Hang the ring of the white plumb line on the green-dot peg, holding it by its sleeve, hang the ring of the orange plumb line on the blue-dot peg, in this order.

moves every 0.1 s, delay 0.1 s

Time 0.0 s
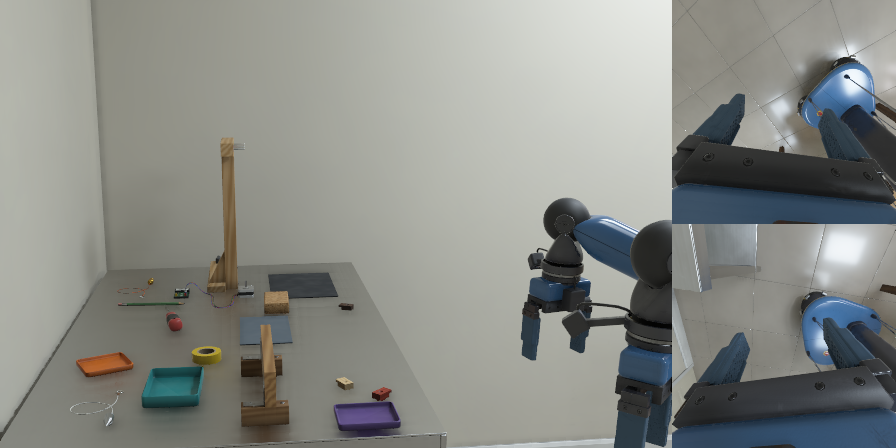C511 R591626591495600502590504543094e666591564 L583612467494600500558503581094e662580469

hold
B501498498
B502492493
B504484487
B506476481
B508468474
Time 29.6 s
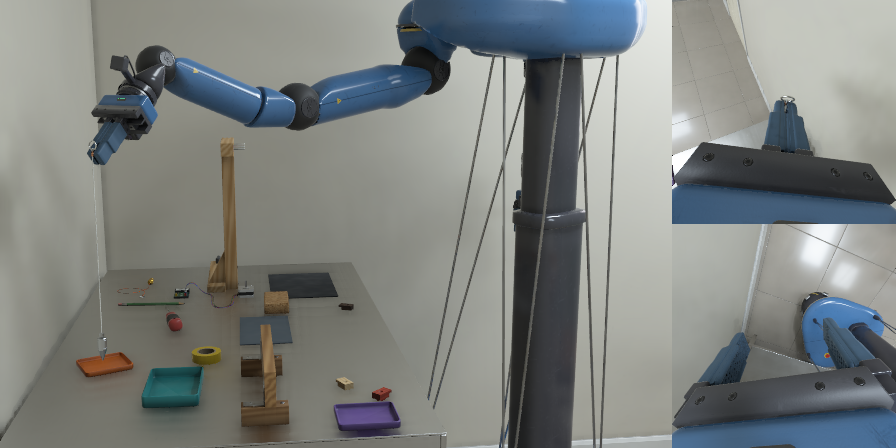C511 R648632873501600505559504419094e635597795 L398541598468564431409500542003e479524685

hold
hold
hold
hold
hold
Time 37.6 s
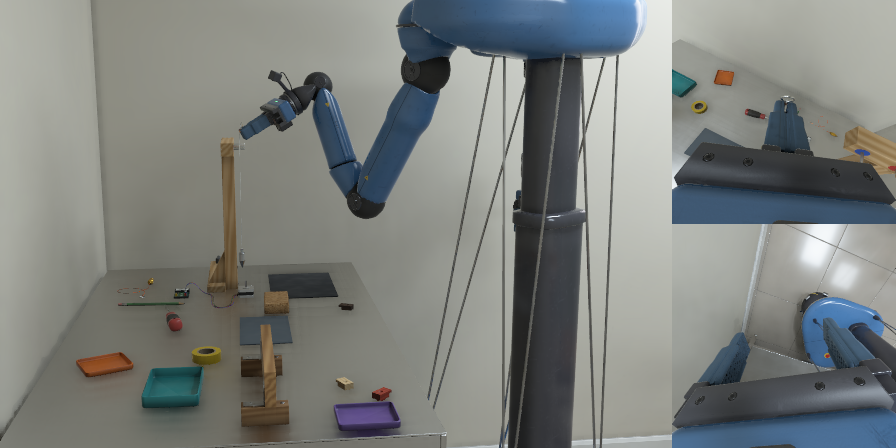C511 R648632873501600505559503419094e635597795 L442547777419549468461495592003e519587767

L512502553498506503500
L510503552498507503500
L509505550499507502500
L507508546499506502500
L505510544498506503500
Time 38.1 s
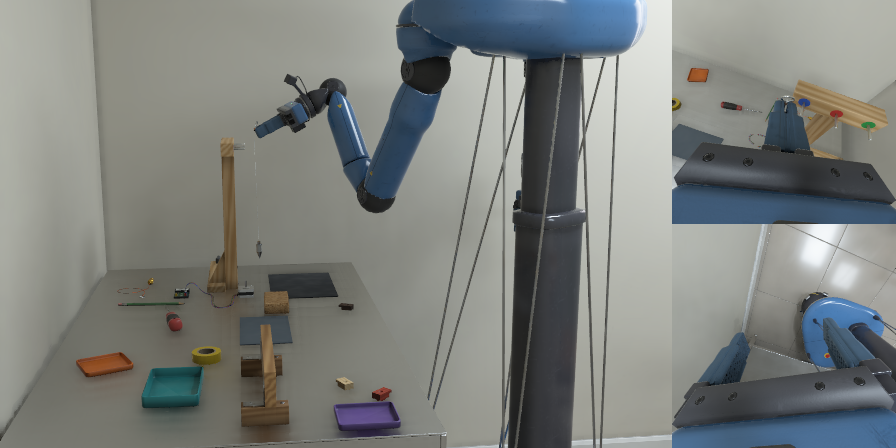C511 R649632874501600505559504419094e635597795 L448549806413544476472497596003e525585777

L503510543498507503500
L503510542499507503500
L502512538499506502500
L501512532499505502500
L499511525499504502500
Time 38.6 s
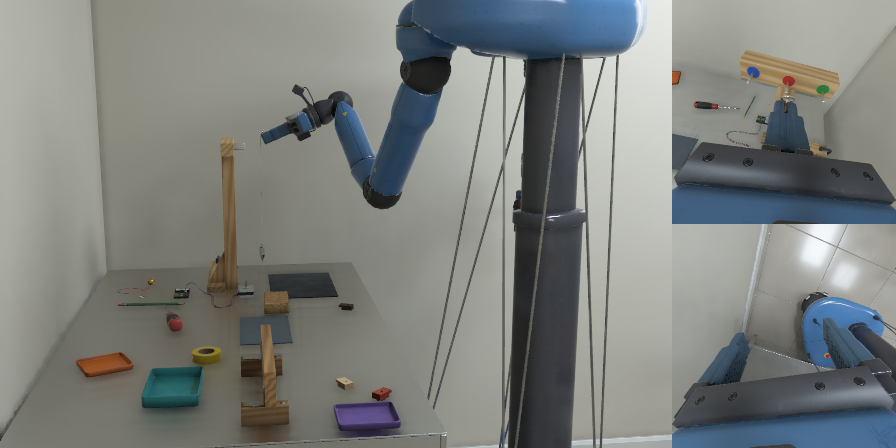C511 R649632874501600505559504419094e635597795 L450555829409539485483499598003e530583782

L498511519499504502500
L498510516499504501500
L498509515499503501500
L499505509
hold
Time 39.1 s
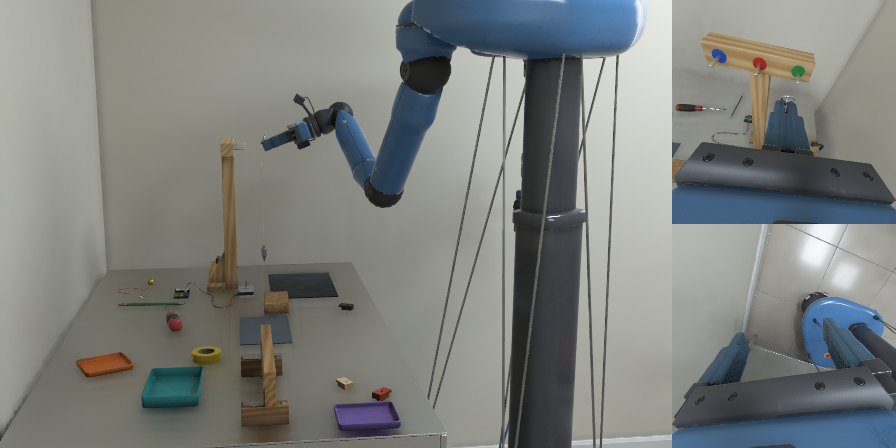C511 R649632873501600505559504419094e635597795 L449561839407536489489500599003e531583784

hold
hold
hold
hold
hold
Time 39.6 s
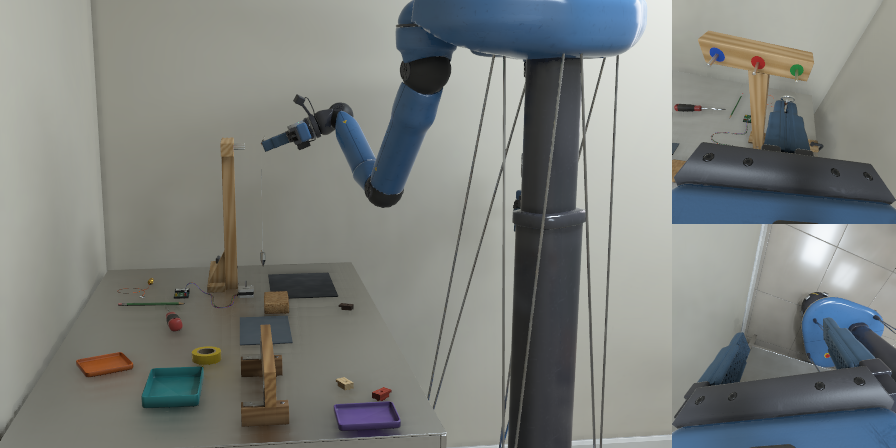C511 R649632873501600505559504419094e635597795 L449561839407536490489500599003e531583784

L500499500
hold
L500499499
hold
hold
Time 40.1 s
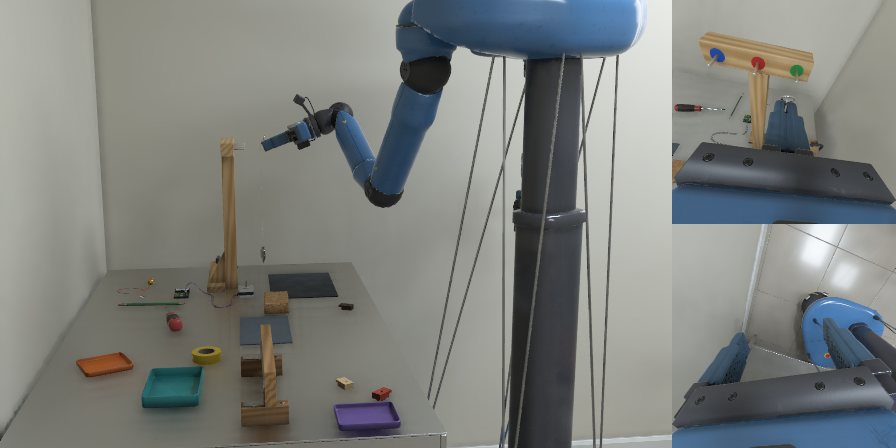C511 R649632874501600505559504419094e635597795 L449560839407536490489500599003e531583784

hold
hold
hold
L498501505500501501500
L496503509
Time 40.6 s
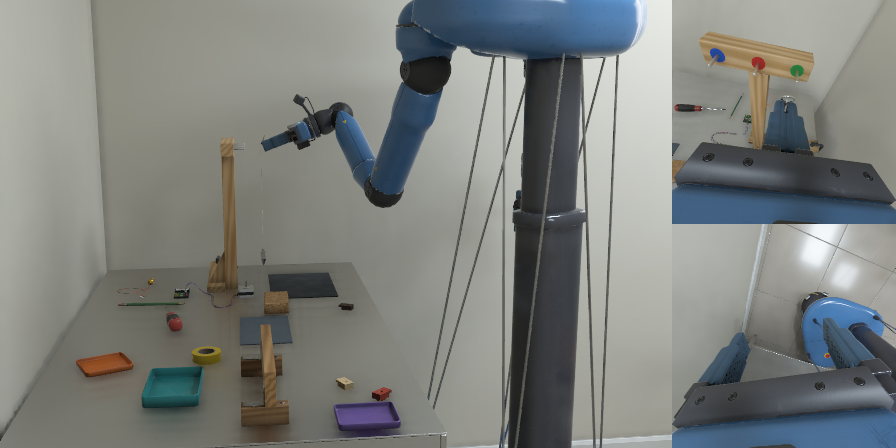C511 R649632874501600505559504419094e635597795 L449561839407536490489500599003e531583784

L497502506500501501500
L499500502
hold
hold
hold
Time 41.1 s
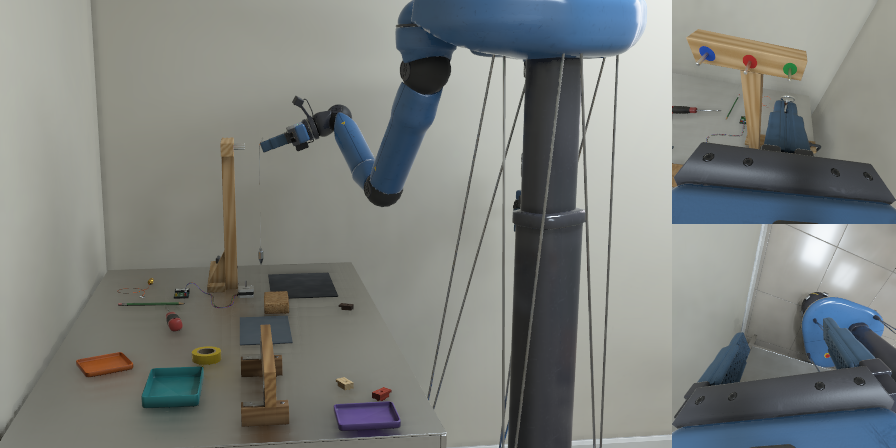C511 R648632874501600505559504419094e635597795 L447561841407535491490500600003e530582784

hold
hold
hold
hold
hold
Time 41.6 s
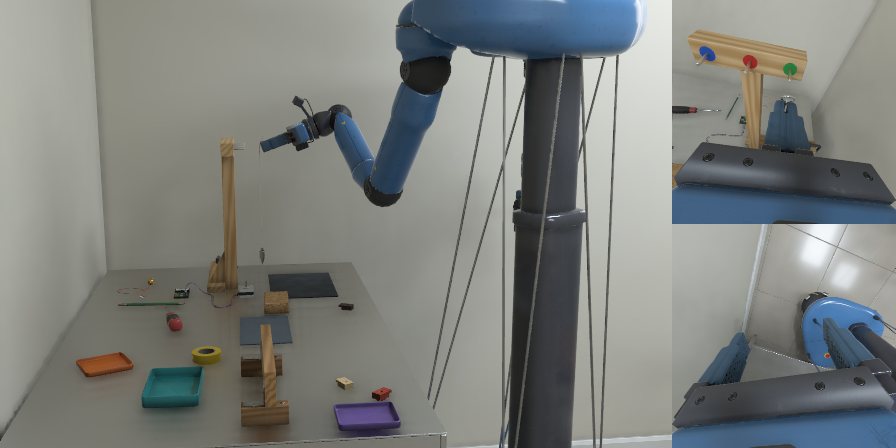C511 R648632874501600505559504419094e635597795 L447561841407535491490500600003e530582784

hold
hold
hold
hold
hold
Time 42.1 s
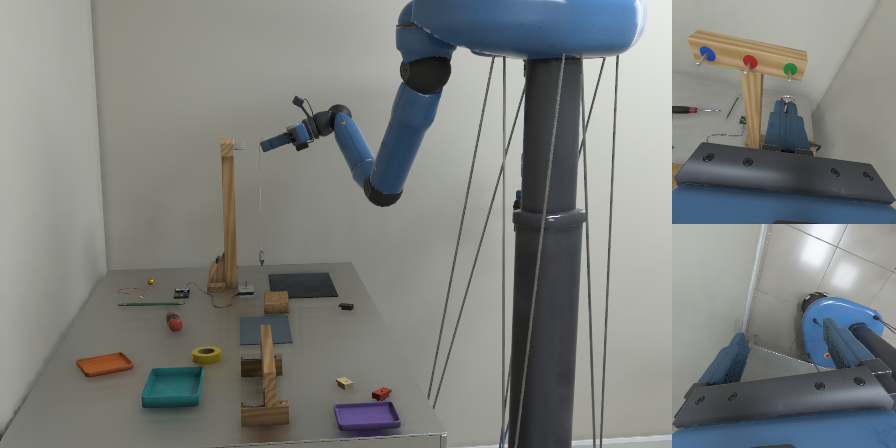C511 R649632874501600505559504419094e635597795 L447561841407535491490500600003e530582784

hold
hold
hold
hold
hold
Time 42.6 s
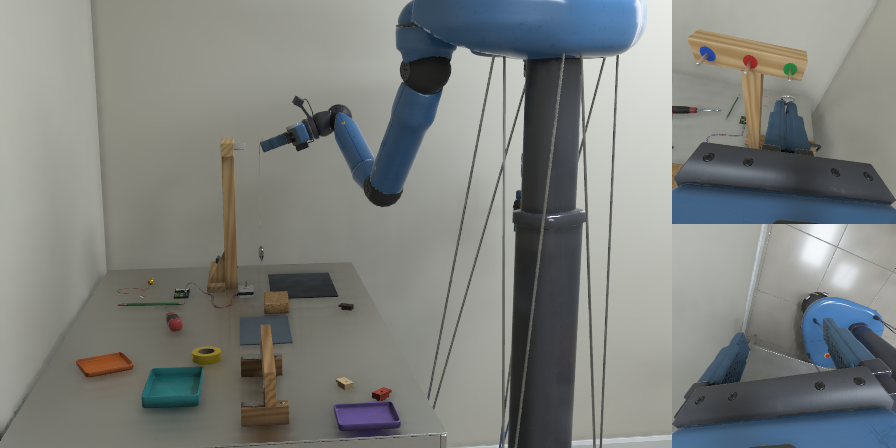C511 R649632874501600505559504419094e635597795 L448561841407535491490500600003e530582784

hold
hold
hold
hold
hold
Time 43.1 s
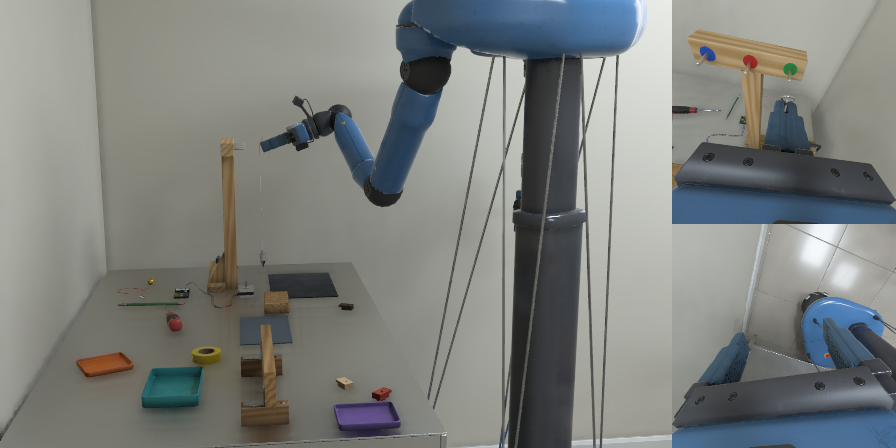C511 R649632874501600505559504419094e635597795 L447561841407535491490500600003e530582784

hold
hold
hold
hold
hold
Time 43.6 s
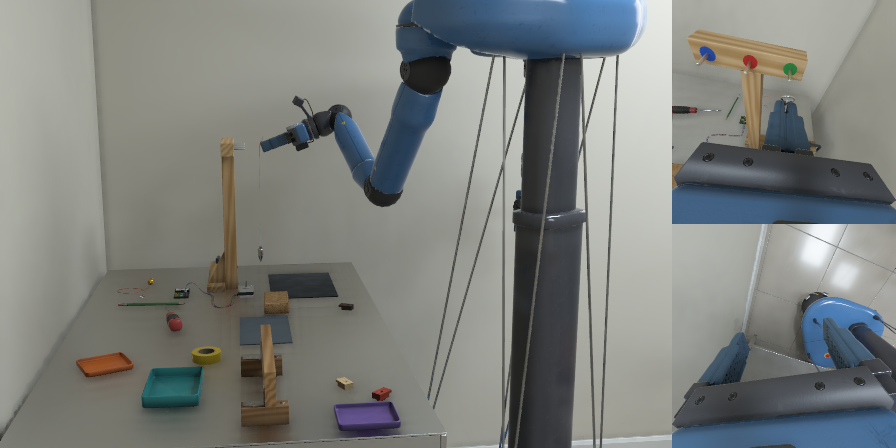C511 R649632874501600505559504419094e635597795 L447561841407535491490500600003e530582784

hold
hold
hold
hold
hold
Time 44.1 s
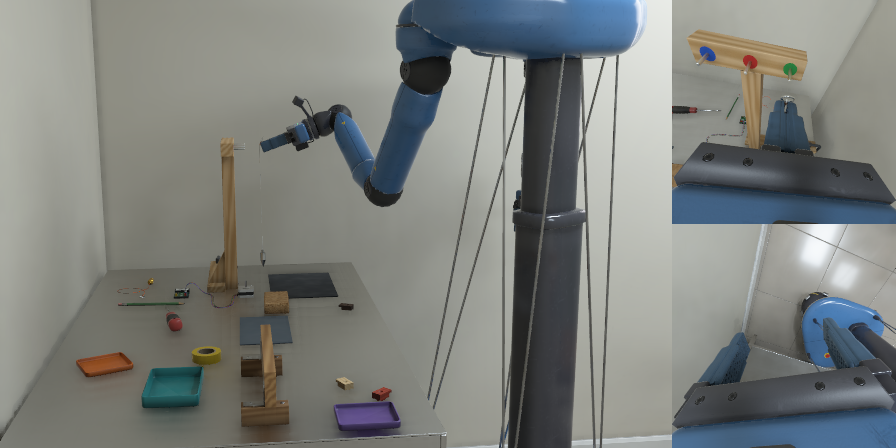C511 R649632874501600505559504419094e635597795 L447561841407535491490500600003e530582784

hold
hold
hold
hold
hold
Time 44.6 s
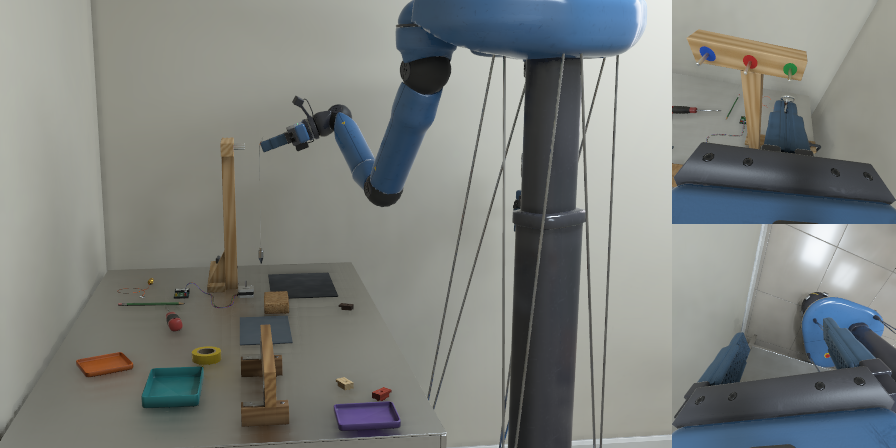C511 R649632874501600505559504419094e635597795 L447561841407535491490500600003e530582784

hold
hold
hold
hold
hold
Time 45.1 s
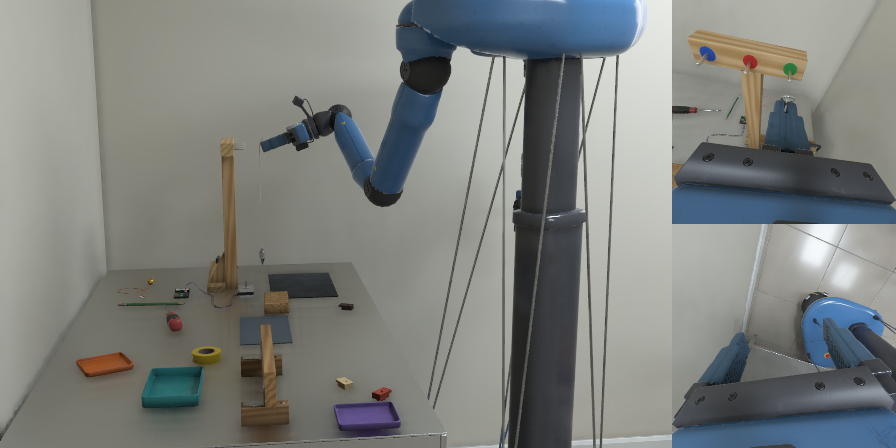C511 R649632874501600505559504419094e635597795 L447561841407535491490500600003e530582784

hold
hold
hold
hold
hold
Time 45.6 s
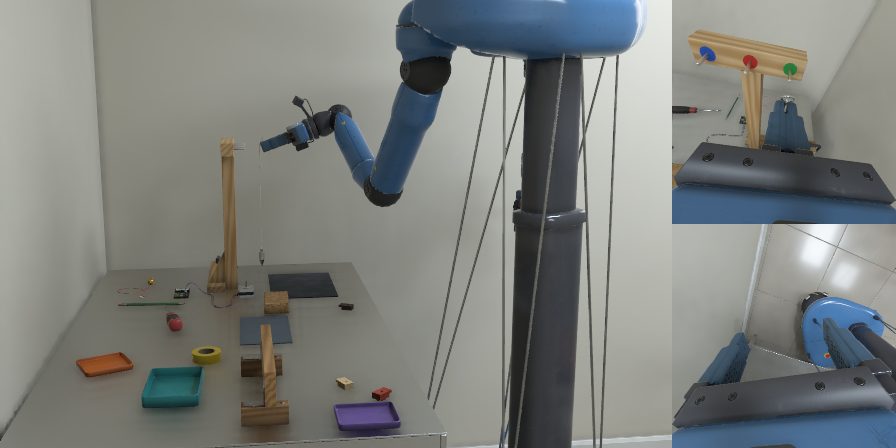C511 R649632874501600505559504419094e635597795 L447561841407535491490500600003e530582784

hold
hold
hold
hold
hold
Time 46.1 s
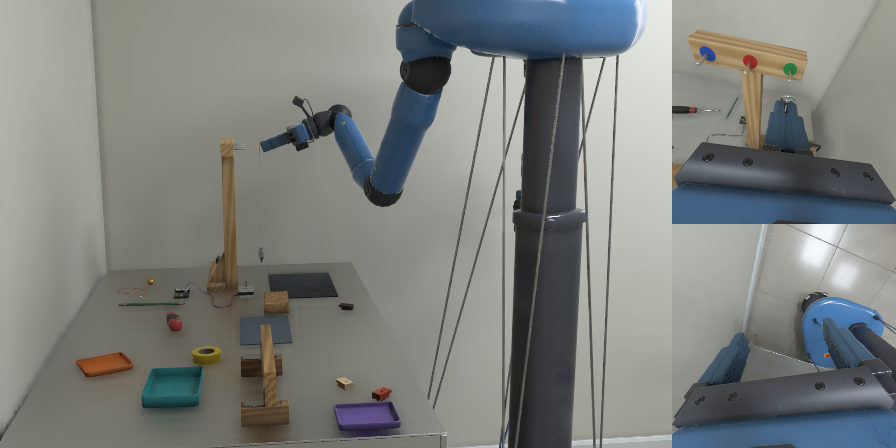C511 R649632874501600505559504419094e635597795 L447561841407535491490500600003e530582784

hold
hold
hold
L498501500
L495502500
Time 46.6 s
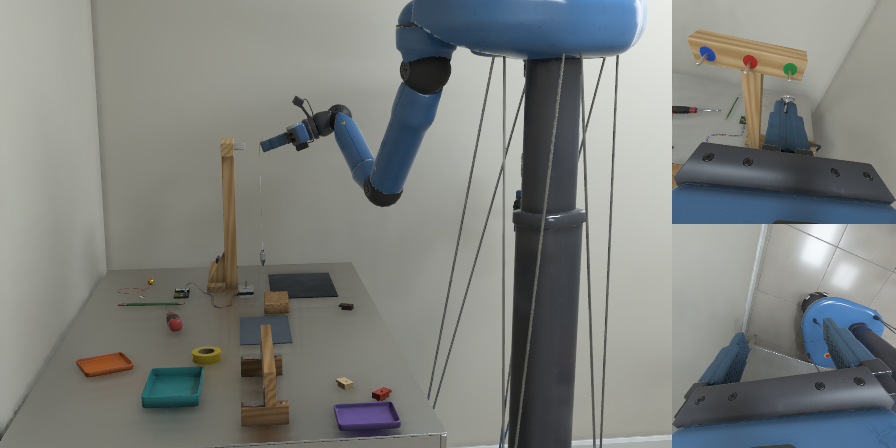C511 R649632874501600505559504419094e635597795 L447561841407535491490500600003e530582784

L491503500
L489504499
L488505499
L488504500
L487504500
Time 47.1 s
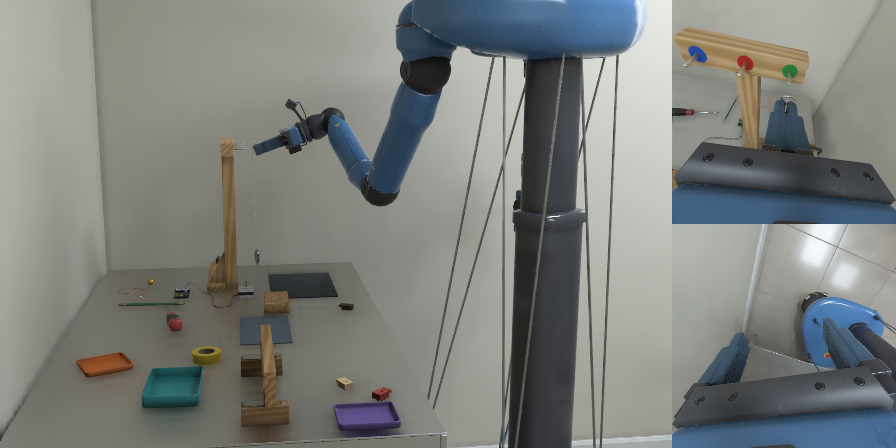C511 R648632874501600505559504419094e635597795 L442564841407535491490500600003e528582784

L487504499
L487502499
L487500498
L488500498
L488500498
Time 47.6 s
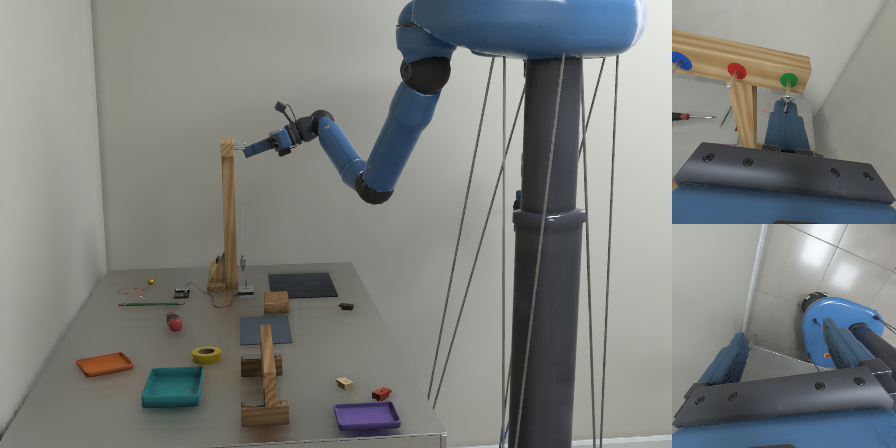C511 R648632874501600505559504419094e635597795 L434565841407535491490500600003e525581784

L491501499
L494501500
hold
hold
hold
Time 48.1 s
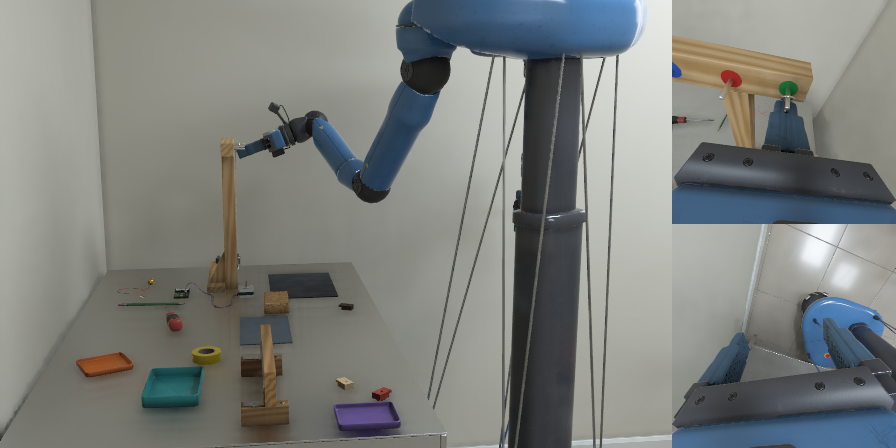C511 R648632874501600505559504419094e635597795 L431566841407535491490500600003e523580784

hold
L500500499
hold
hold
hold
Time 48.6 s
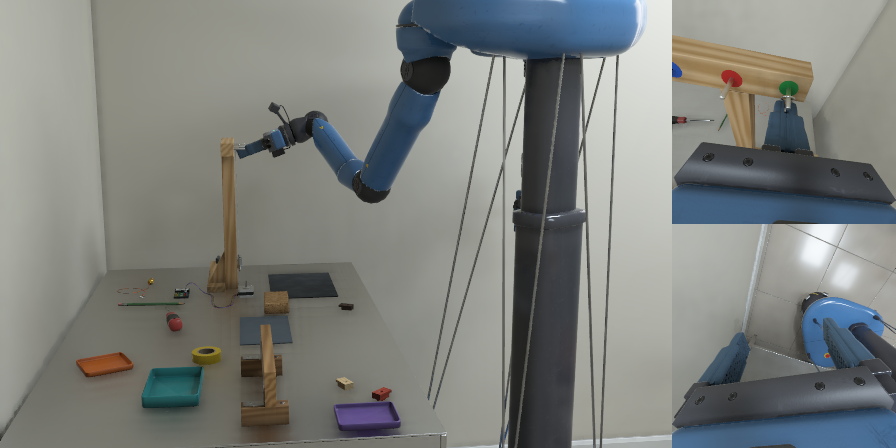C511 R649632874501600505559504419094e635597795 L431566841407535491490500600003e523580784

hold
hold
hold
hold
hold
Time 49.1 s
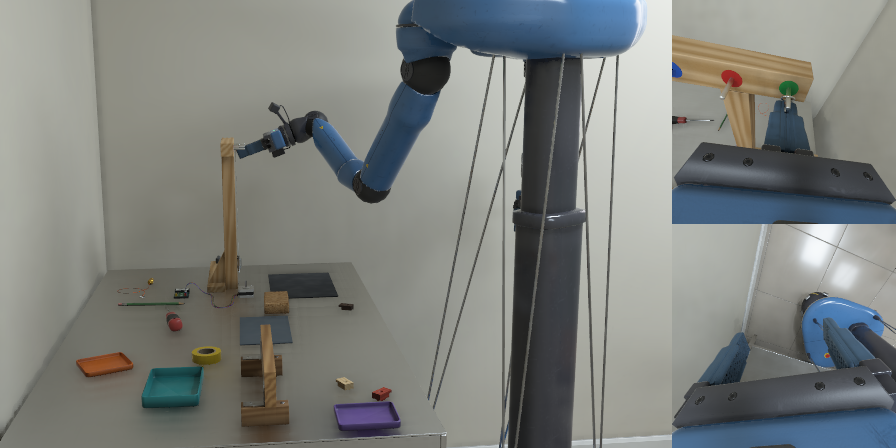C511 R649632874501600505559504419094e635597795 L431566841407535491490500600003e523580784

hold
hold
hold
hold
hold
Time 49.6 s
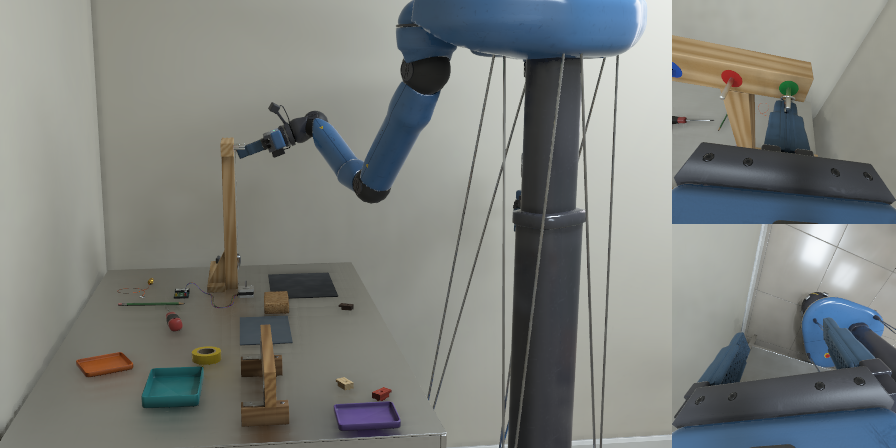C511 R649632874501600505559504419094e635597795 L431566841407535491490500600003e523580784

hold
hold
hold
hold
hold
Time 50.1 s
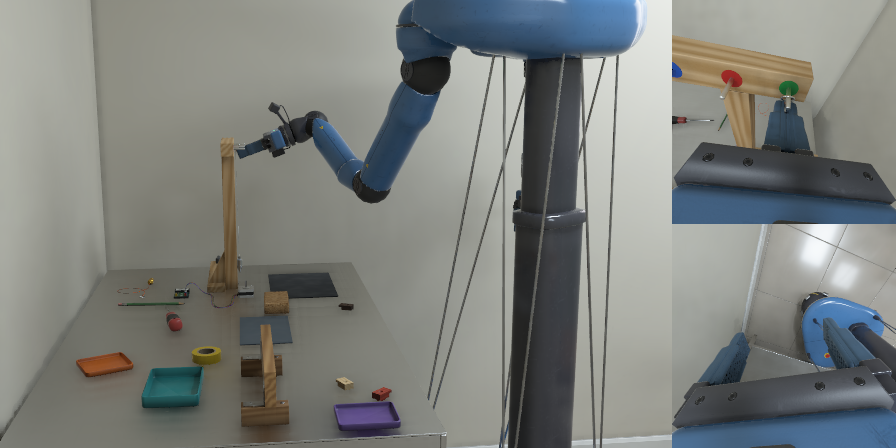C511 R649632874501600505559504419094e635597795 L431566841407535491490500600003e523580784

hold
hold
hold
hold
hold
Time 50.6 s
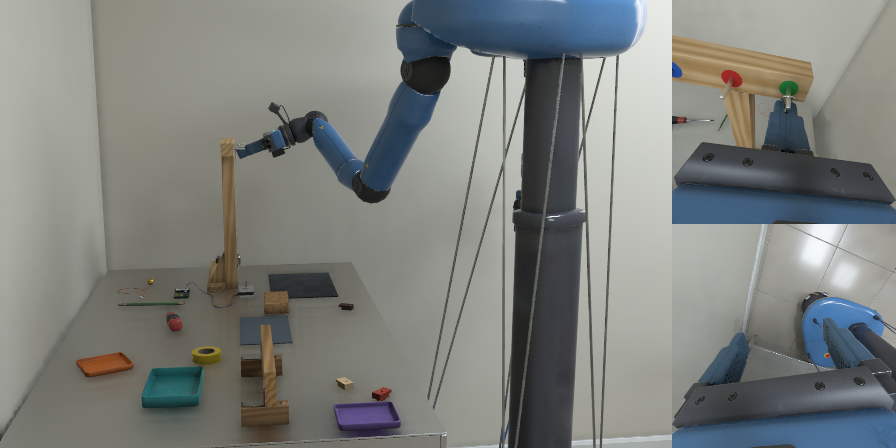C511 R649632874501600505559504419094e635597795 L431566841407535491490500600003e523580784

hold
hold
hold
hold
hold
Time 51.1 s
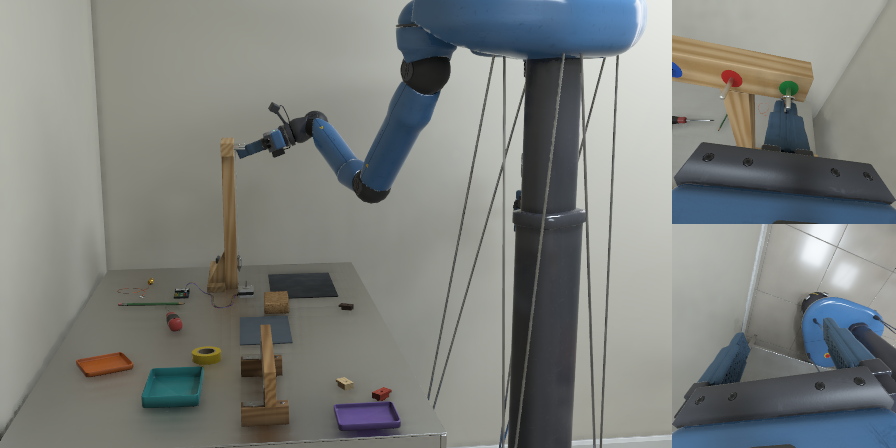C511 R649632874501600505559504419094e635597795 L431566841407535491490500600003e523580784

hold
hold
hold
hold
hold
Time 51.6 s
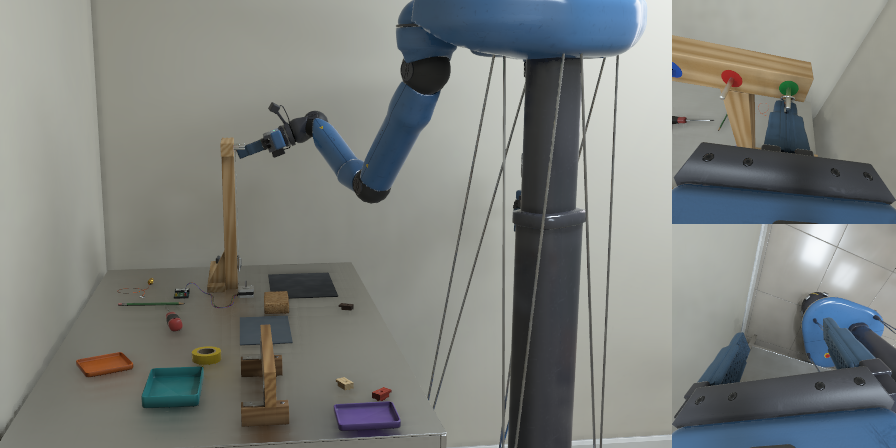C511 R649632874501600505559504419094e635597795 L431566841407535491490500600003e523580784

hold
hold
hold
hold
hold
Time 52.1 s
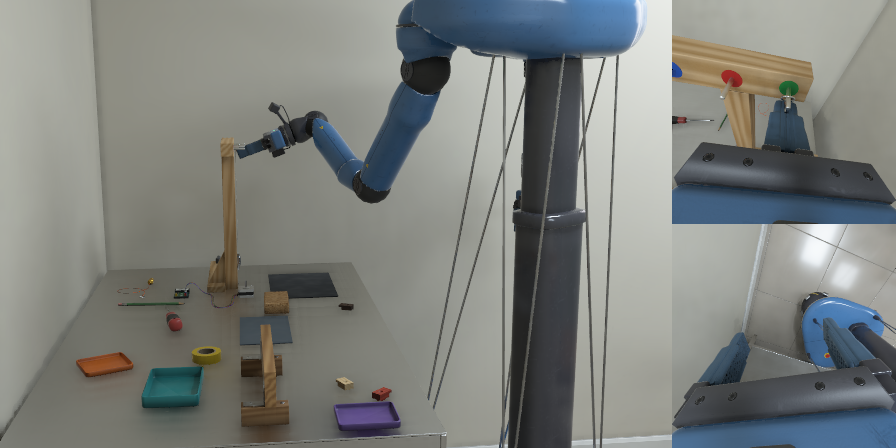C511 R649632874501600505559504419094e635597795 L431566841407535491490500600003e523580784

hold
hold
hold
hold
hold
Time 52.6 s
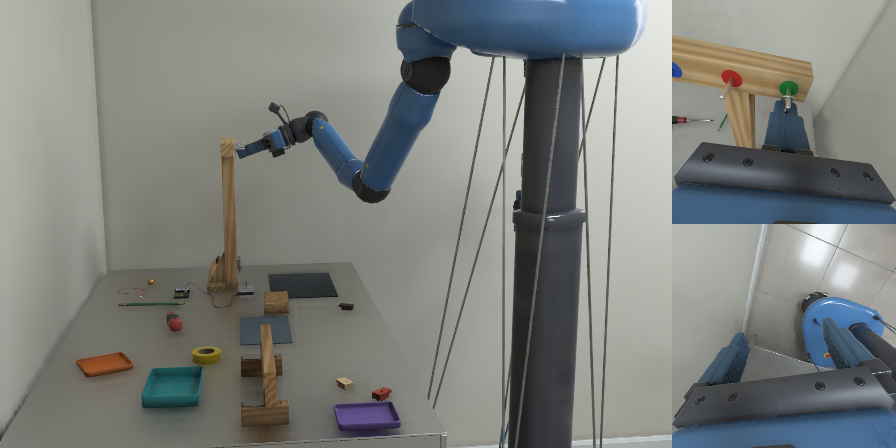C511 R649632874501600505559504419094e635597795 L431566841407535491490500600003e523580784

hold
hold
hold
hold
hold
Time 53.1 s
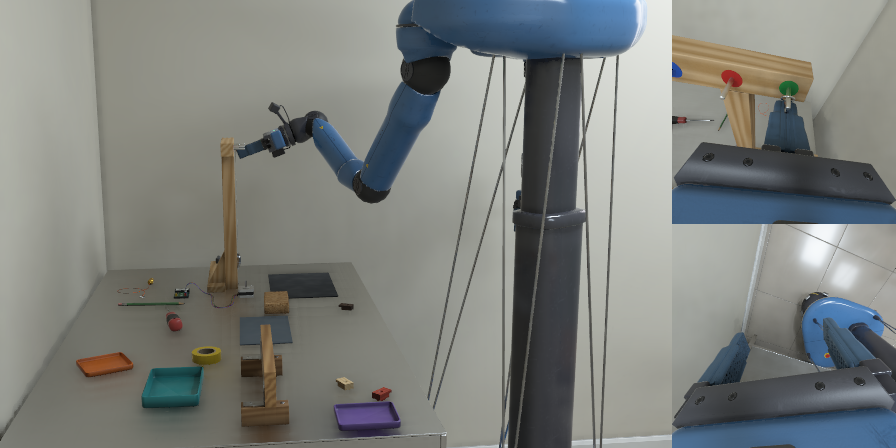C511 R649632874501600505559504419094e635597795 L431566841407535491490500600003e523580784

hold
hold
hold
hold
hold
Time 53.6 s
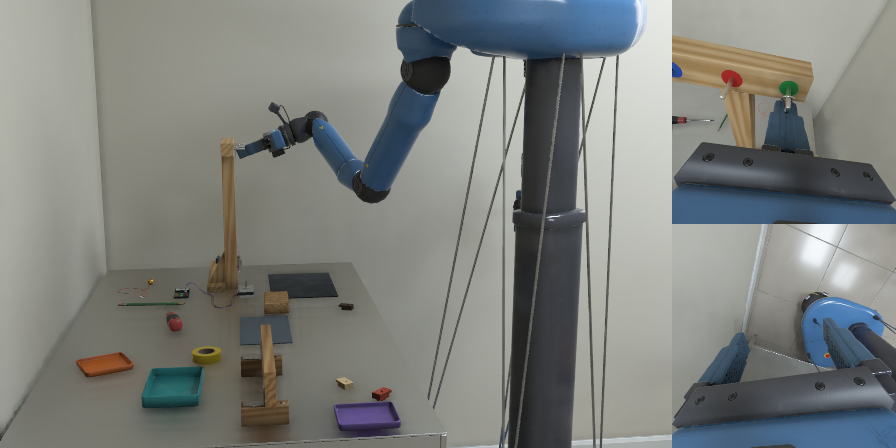C511 R649632874501600505559504419094e635597795 L431566841407535491490500600003e523580784

hold
hold
hold
hold
hold
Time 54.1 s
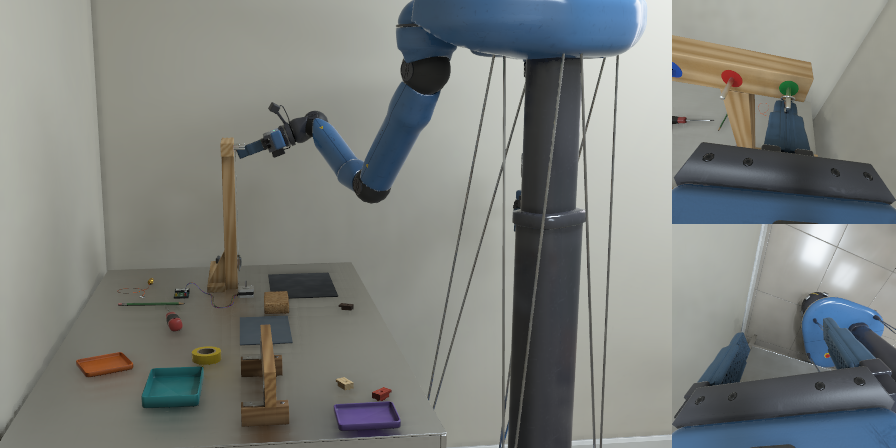C511 R649632874501600505559504419094e635597795 L431566841407535491490500600003e523580784

hold
hold
hold
hold
hold
